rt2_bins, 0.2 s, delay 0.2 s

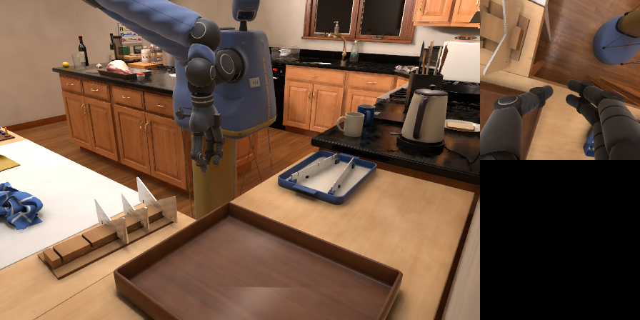R 410 -706 143, -1 9 -100, -21 97 9, 24, tips 0 -24 176, 15 22 178, -15 22 178. Base. Camera 1023 -1420 537, -53 76 -38, 82 57 1

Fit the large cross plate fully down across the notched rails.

0 112 96 126 128 129 105 215 128 128 128 128 128 128 128 128 128 128 128 128
